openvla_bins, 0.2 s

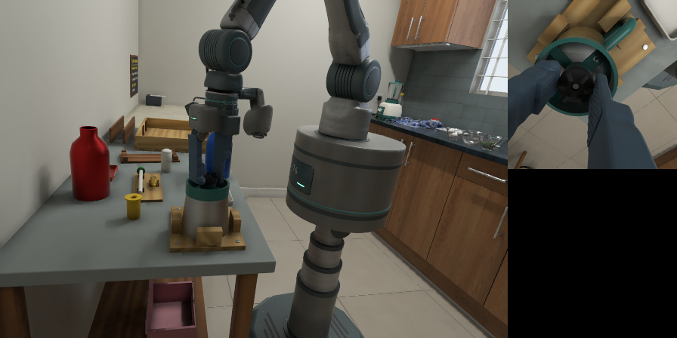R -81 15 640, -11 94 32, 73 -14 67, 35. Base. Camera 1171, 12 -94 -31

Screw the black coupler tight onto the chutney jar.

131 130 123 118 207 156 81 128 128 128
